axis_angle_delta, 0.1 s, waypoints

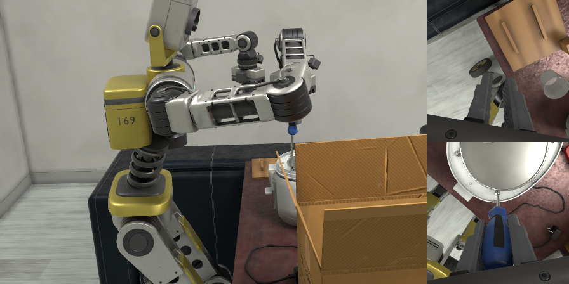R 366 -67 321, -2 3 -100, 77 -64 -3, 24. L 290 391 243, -1 0 -100, 69 -73 0, 15. Base. Camera 128 -1618 817, 1 94 -33, 100 -4 -7

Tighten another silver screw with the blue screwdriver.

right position: -0.1 0.0 -0.5; rotation: -0.07 0.18 0.98 0.9; gripper: 0.0
left position: 0.0 -0.1 0.0
base: 0.0 0.0 0.0
